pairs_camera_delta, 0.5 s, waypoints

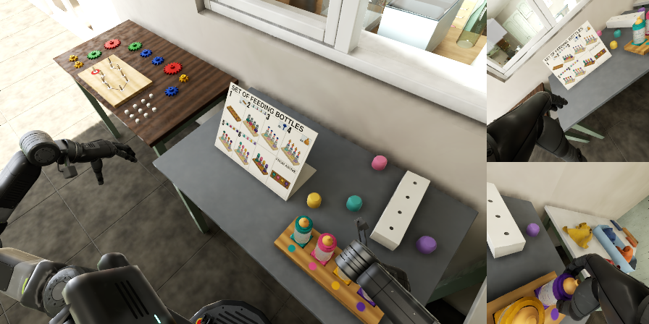R 369 327 752, 9 58 81, 98 10 -19, 44, tips 14 17 124, 24 76 125, 6 76 125, -10 44 56, -22 41 51. L -393 24 873, 10 58 81, -72 60 -34, 96, tips 15 12 123, 21 -106 124, 4 -106 125, -13 -107 122, -28 -104 102. Base. Camera 974, -10 -58 -81

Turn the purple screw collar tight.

R: position x=+0 y=+0 z=+0 rotation rx=+0.1 ry=+0.4 rz=+0.5 grip=+7 thumb thumb_x=+1 thumb_y=-4 thumb_z=+0 index index_x=+0 index_y=+4 index_z=+0 middle middle_x=+0 middle_y=+3 middle_z=+0 ring ring_x=+0 ring_y=+0 ring_z=+0 little little_x=+0 little_y=+0 little_z=+0 | L: position x=+0 y=+0 z=+0 | base forward=+0 left=+0 turn_left=+0.0
